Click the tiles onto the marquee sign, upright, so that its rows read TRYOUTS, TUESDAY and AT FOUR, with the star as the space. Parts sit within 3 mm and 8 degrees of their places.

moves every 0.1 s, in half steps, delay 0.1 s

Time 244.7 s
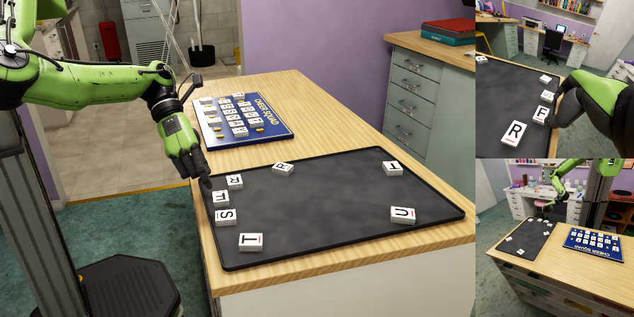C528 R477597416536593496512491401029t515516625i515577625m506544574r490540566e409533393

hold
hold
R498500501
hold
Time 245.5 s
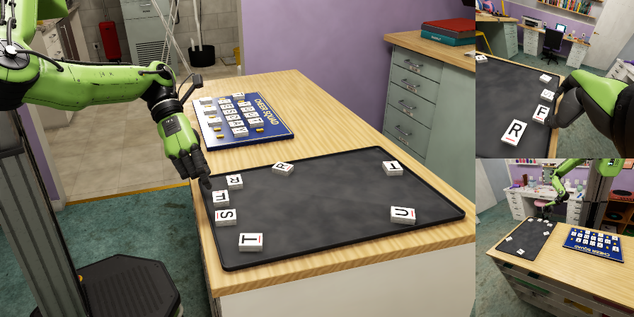C528 R477598416536593495512491401029t515516625i515577625m506544574r490540566e408533393

hold
R514514502501500502500
R528528501502500503500
R528534501505498504500
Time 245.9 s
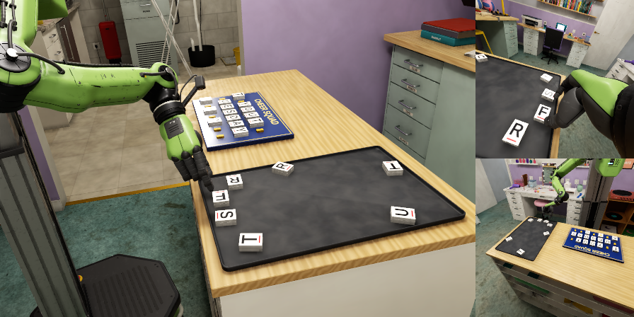C528 R479600416535594496512492401029t515516625i515577625m506544574r490540566e408535394

R520532500505498504500
R509530498505500504500
R502528499t500505500i500496500
R500524500504500502500t500506500i500495500
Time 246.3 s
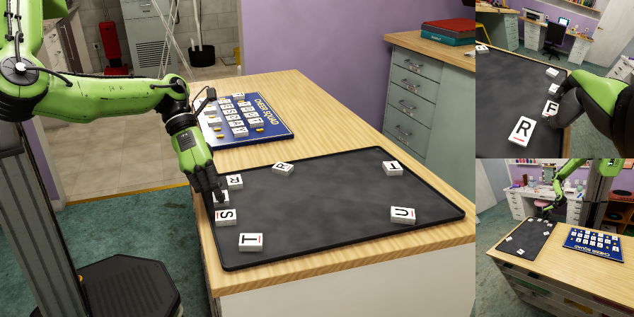C528 R483607416533595500512495401029t515516625i515577625m506544574r490540566e408540398

R500518500t500506500i500495500
R500510500501500502500t500505500i500495500
Rt500503499i500496499
Rt500509498i501490498m500500498r500500498
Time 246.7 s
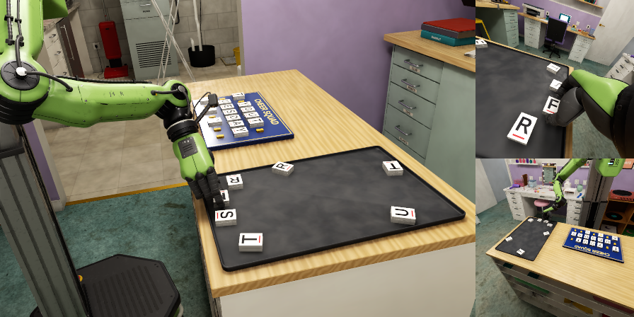C528 R483610417532595501512497401022t516521625i515573626m506544574r490540566e407542400

Rt500515496i502484496m500500497r500500497
R500494497499500498500t500517496i502483496m500500497
R500484497496500498500t500517496i502483496m500500497r500500497
R502470499495500496500t500514497i501485497m500500497r500500497
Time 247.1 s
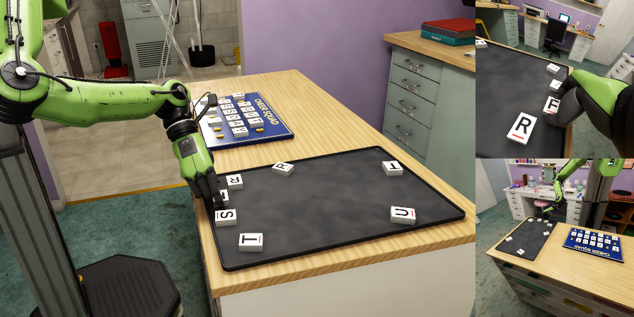C528 R483609416532595501512497401020t515522624i515572625m506544571r490540563e407542400

R502462506495498496500t500508499i501491499m500500497
R511466529499486498500t500507499i500493499m500500497r500501497
R522474556504472502500i501492499m500500497
R529474590508454504500m500500497r500501497
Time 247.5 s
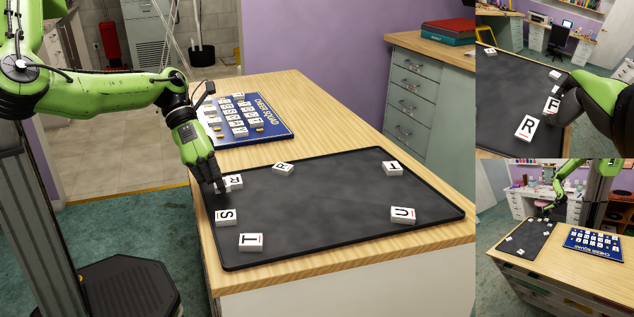C528 R485602422533594503523496403021t515522624i515572625m507544566r490541559e410540398

R529474616511440504500r500501498
R512482628511432504500
R492492633509430506500t501509498i501490498m500501499r500501499
R476498632507428502500t501511498i501489498m500501499
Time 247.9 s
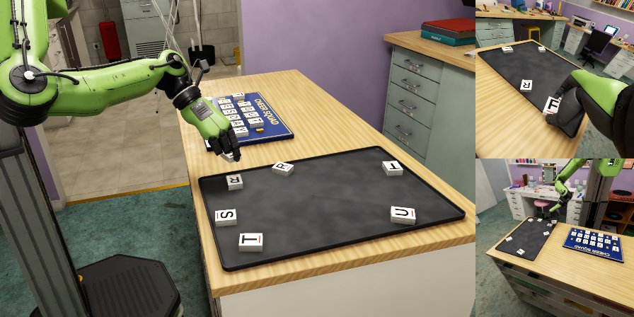C528 R488598445524595521560503420021t515521624i515572626m507544564r490542557e409544402

R466502629504426499500t501513498i501487497m500501499r500501499
R458504618499428496500t501515497i502485496
R454504606495432494500t501516497i502484496m500500499
R462502583493444490500t502517496i503483496
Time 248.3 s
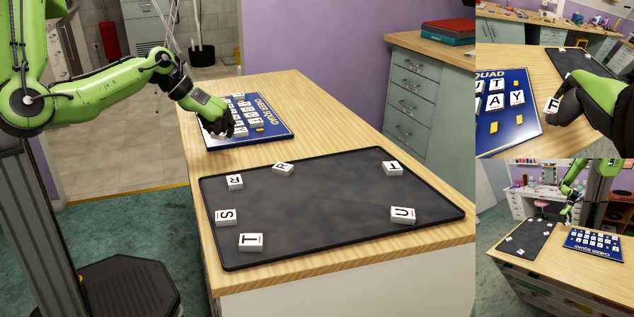C528 R481598472511594531592503461021t515522624i515571625m507545563r490543556e400555413

R474498559494458489500
R487498532497478492500i502484496
Rt501512498i501489498
R497502502t500507499i500493499
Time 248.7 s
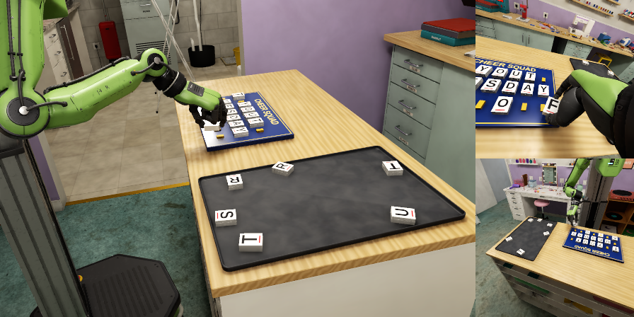C528 R476597482509595530599495485021t515522624i515571625m507545563r490543556e392561421

hold
R498500501500500500500
Rm500500501
R500500500 B500500504
B500500516
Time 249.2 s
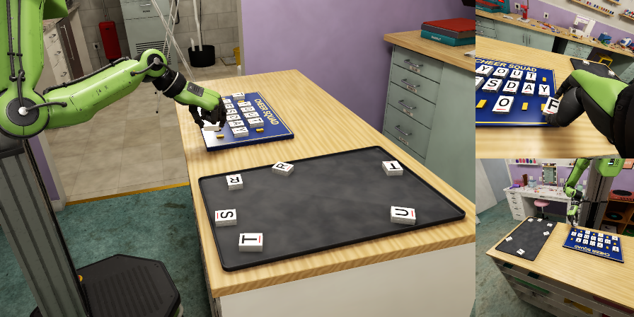C528 R476597482509595530599496486022t515521624i515572625m507545563r490543556e392561421

B500500534
R500500503 B500500550
R501500504 B500500561
B500500566
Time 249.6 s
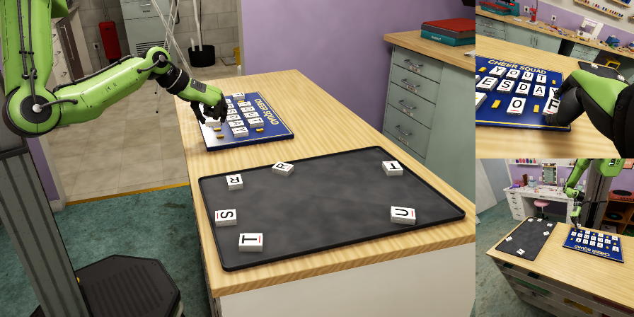C528 R476598492506595531600496494022t515521624i515572625m507545564r490543556e398561424

B500500566
B500500560
B500500550
B500500535
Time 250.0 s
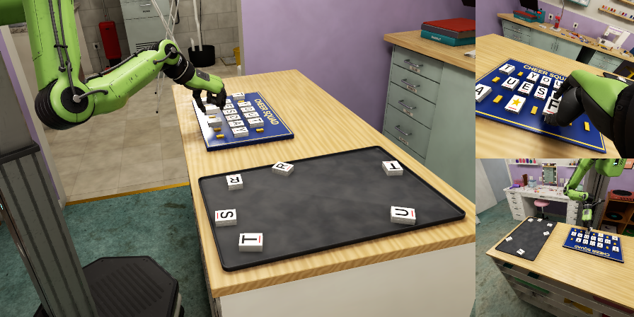C528 R474598515500595531599496514022t515521624i515572625m507545564r490543556e410561433

B501500517
R499500498
hold
R499500498
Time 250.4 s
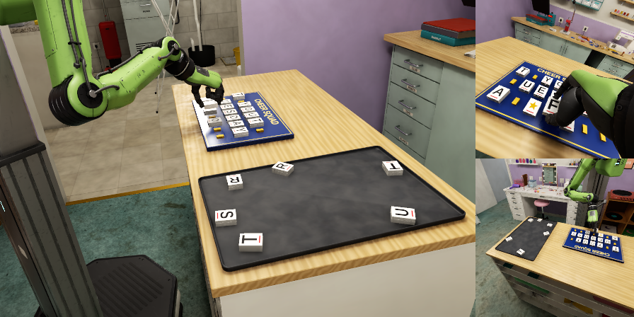C528 R473598523498595531598496520022t515521624i515572625m507545564r490543556e414561437

hold
hold
R500516500
R502530499501500502500
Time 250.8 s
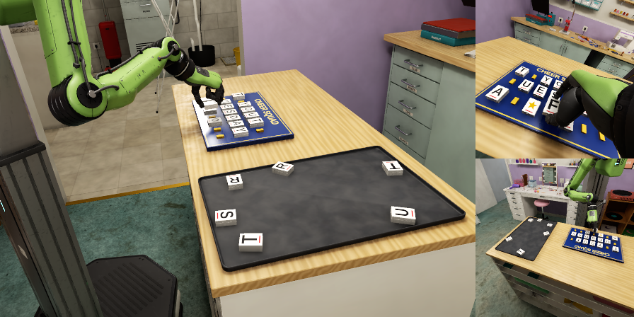C528 R473598522498595531598496520022t515521624i515572625m507545564r490543556e414561436

R500532500
R501524502502500501500
R501516502
R500512500t500506499i501494499
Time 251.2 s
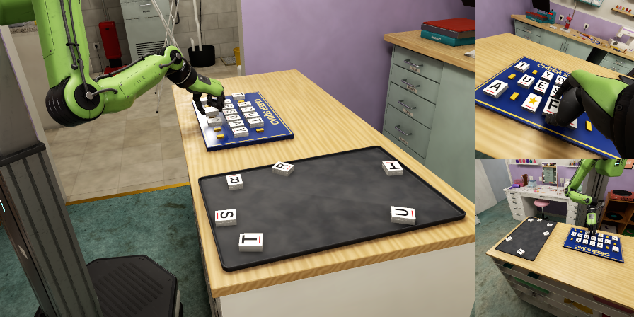C528 R473604522497595532598497520022t515521624i515572625m507545564r490543556e412561437

R500512500t500502500i500498500
R500510500t500499500i500501500
R500506500500500500500t500498500i500502500
Rt500497500i500503500
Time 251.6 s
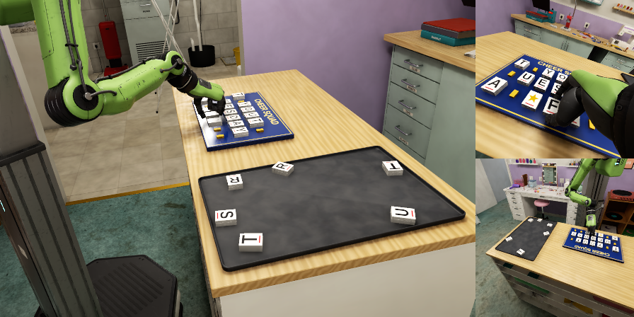C528 R473606522496595532598497520024t515520625i515573626m507545564r490543556e412562438

Rt500497500
R498496501t500498500i500502500m500500502r500499501
R498486501
R498476501m500499503r500499503
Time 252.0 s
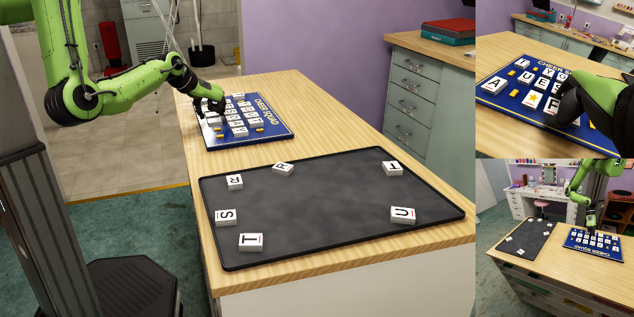C528 R473606522496595532598497520028t515517625i515575626m507545564r490543556e412562437

R489478499497502503500m500499505r500499505
R476486497494506508500m500500506r500498506
R468494497493508512500t500501500m500500506r500499505
R468502497493508512500r500499504
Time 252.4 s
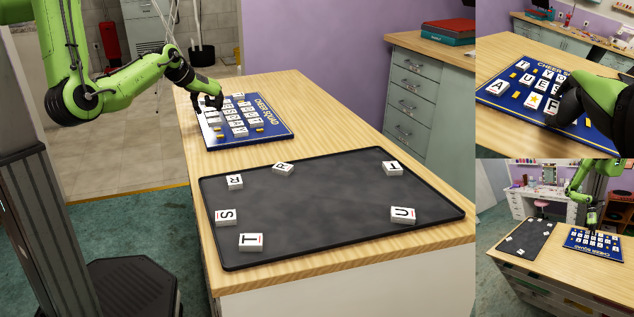C528 R470602522494595530598500518028t515517625i515576626m507544570r490541561e411562438

R476516497495504510500m500500502r500500503
R486528496494502508500m500500501
R489534493494502508500i500499500
R488542493493502511500
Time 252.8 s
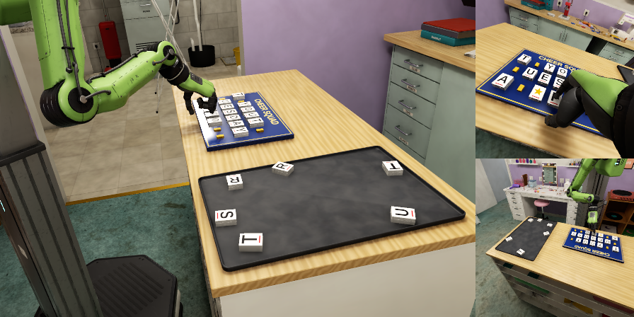C528 R465603521489595528599507515028t515518625i515577625m506544573r490540566e408563440

R488544493
R488540495i499497501
R493522498495500506500i499497501
R499502502501500502500i498497501
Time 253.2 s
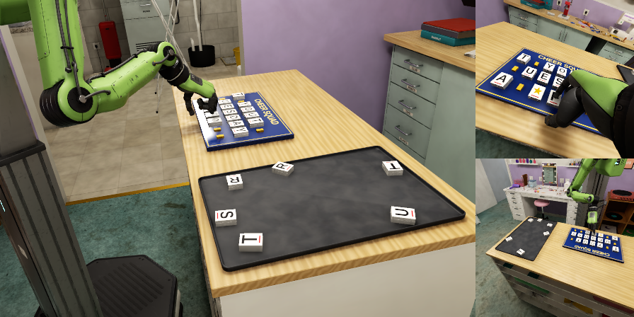C528 R466603521489596527599507514027t515518625i516577625m506544574r490541566e408563440

R499478504500502500500
R495458506500502500500
R493466504i500501500
hold
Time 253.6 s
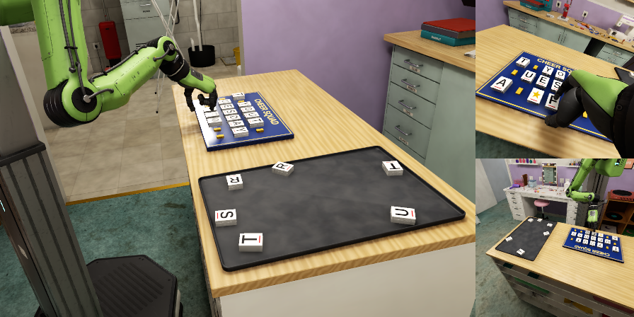C528 R466598521490596528599506514026t515518625i514575626m507544574r490541566e410563440

R499500502500500500500
Rm500500501
R500500500 B500500499
B500500490
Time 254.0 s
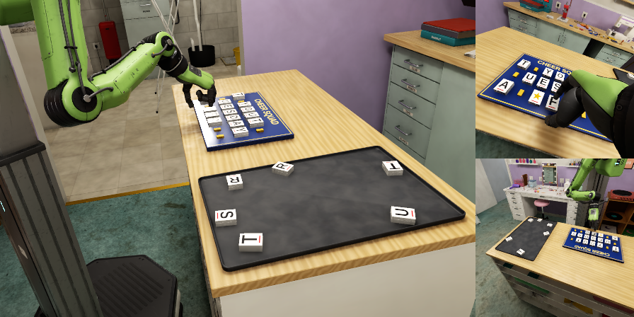C528 R466597521490596528599506514027t515518625i515576626m507544574r490541566e410563440

B500500474
R499500498 B500500456
B500500443
B500500436
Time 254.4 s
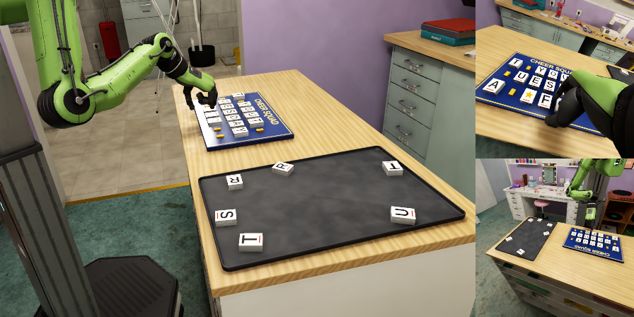C528 R467597514492596528600506507027t515518625i515576626m507544574r490541566e406563436

B500500437
R500500500 B500500445
B500500458
B500500476
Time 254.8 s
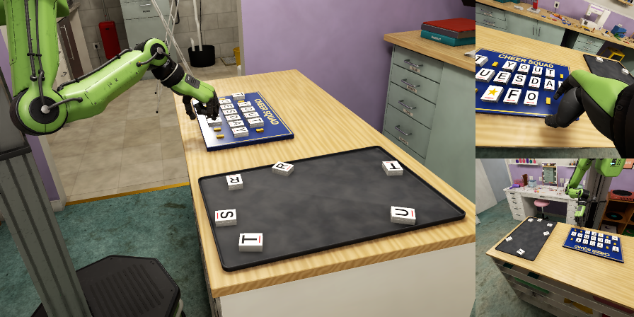C528 R469597492498596529599506487027t515518625i515576626m507544574r490541566e393563428

R501500502
hold
hold
hold
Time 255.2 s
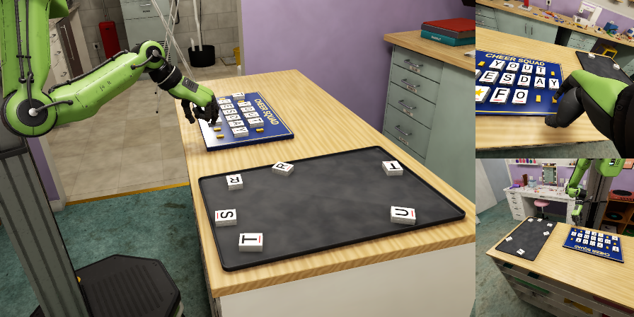C528 R470597489499596529599506484027t515518625i515576626m507544575r490541566e392563428

hold
R508504480501514504500t500498500i500502500
R518506459501532509500
R532504433499548510500
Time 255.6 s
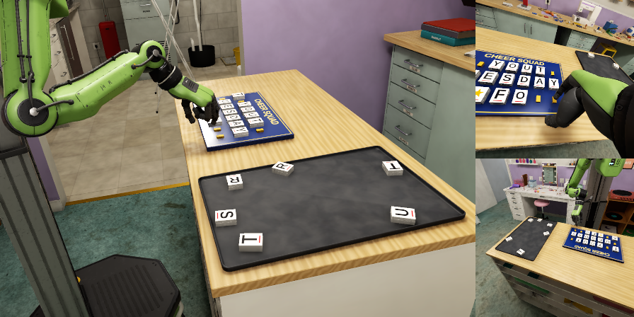C528 R470597488499596529598507481027t515518625i515576626m507544575r490541566e394562427

R542502415498560508500
R543500402496568505500
R539498395493570500500
R531498388489568498500
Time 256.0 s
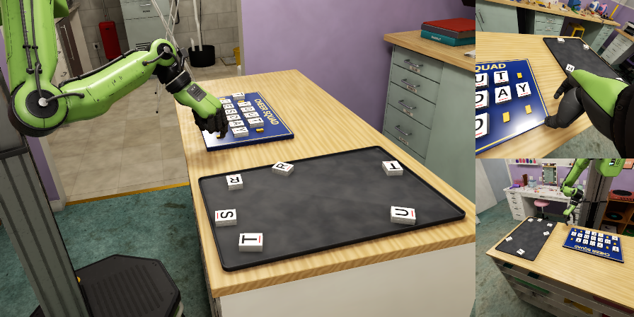C528 R478598471505596528581512443029t515516625i515578626m507544575r490541566e404557418

R525500385487568494500
R515502385486568493500
R507500387483564489500
R503494407485552488500
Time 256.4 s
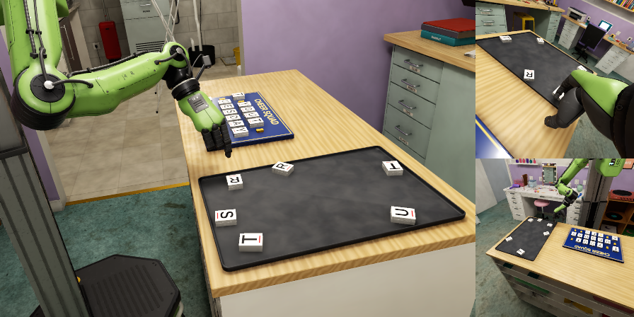C528 R484599447519597513543504410029t515516625i515578626m507544575r490541566e412549409

R501490432489538488500
R499492462493522493500
R500496486
hold
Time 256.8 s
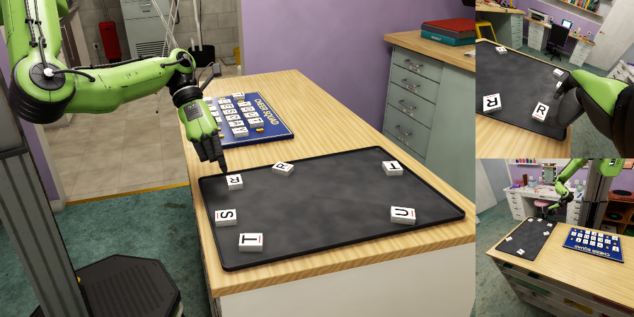C528 R484598431529596499515494401029t515516625i515578626m507544575r490541566e415545405

hold
hold
hold
R514514503503500501500
R527528504504500502500
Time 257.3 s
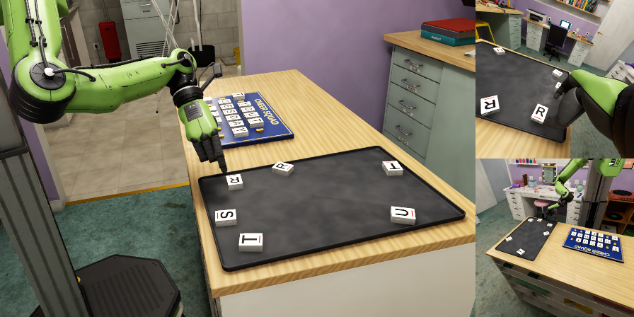C528 R485599431528596499514494401029t515516625i515578626m507544575r490541566e415545406

R527534504505500504500
R518534502505500504500
R508532502506500501500
R503528501506500501500t500505500i500494500
